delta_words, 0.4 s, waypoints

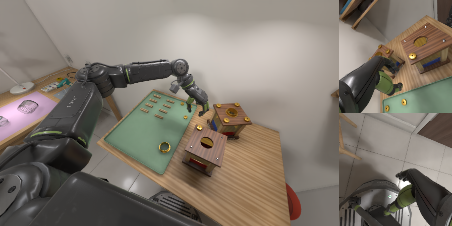R 267 980 -258, -37 77 52, 51 64 -57, 96, tips 15 -12 123, 21 106 124, 4 106 125, -13 107 122, -28 104 102. L 126 407 376, -1 100 -1, -93 0 35, 36, tips 15 -21 124, 24 -72 125, 7 -72 125, -10 -40 66, -21 -38 59. Base. Head 19 48. Camera 1425, 0 74 67, 100 0 0

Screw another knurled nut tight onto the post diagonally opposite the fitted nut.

R right 0 tipaway 0i500500500r500500500 L left 6 down 34 away 32 ccw 26 close 1t500500500i500500500m500500500r499500500l500500500 B500500500
